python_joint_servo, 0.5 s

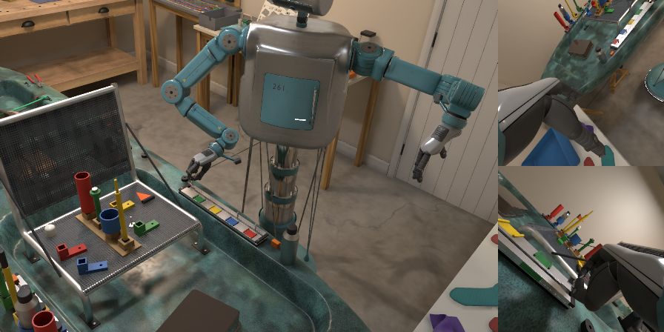R joints 12 48 -84 112 -46 -101 117, 295 -311 34, 43 -35 -83, 73 -41 55, 0, tips 18 36 106, 19 53 108, 7 45 63. L joints 71 71 -48 86 91 -94 -27, 431 460 355, -23 20 -95, -73 61 31, 96, tips 15 12 123, 21 -106 124, 4 -106 125. Torso joints 467. Base. Camera 1650 159 1066, -82 -15 -55, -23 97 6
right.servo_j([0.208, 0.845, -1.464, 1.950, -0.805, -1.762, 2.038])
right.gripper.move(0.000)
right.move_thumb(0.018, 0.036, 0.106)
right.move_index(0.019, 0.053, 0.108)
right.move_middle(0.007, 0.045, 0.063)
left.servo_j([1.234, 1.245, -0.838, 1.510, 1.582, -1.641, -0.472])
left.gripper.move(0.096)
left.move_thumb(0.015, 0.012, 0.123)
left.move_index(0.021, -0.106, 0.124)
left.move_middle(0.004, -0.106, 0.125)
torso.move(0.467)
base.move(0.000, 0.000, 0.000)

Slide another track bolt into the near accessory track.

right.servo_j([0.206, 0.842, -1.470, 1.930, -0.815, -1.746, 2.044])
right.move_thumb(0.019, 0.039, 0.104)
right.move_index(0.020, 0.049, 0.106)
